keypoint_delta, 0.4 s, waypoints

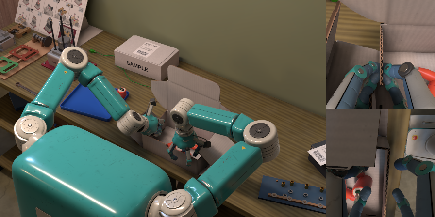R 62 1228 1199, 5 100 6, -98 6 -18, 55, tips 0 -32 123, 35 0 122, 0 36 123, -30 0 123. L -35 1251 1382, 44 64 63, 83 -56 -2, 1, tips 0 8 122, 6 0 123, 0 -7 122, -8 0 122. Base. Camera 1296, -1 64 76, 100 1 0

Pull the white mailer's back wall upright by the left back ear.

R500499499505499504494500503t500496500i502500501m500502500r494500500 L496514501501497503508492503t500474478i460500457m500538460r537500462 B500500500
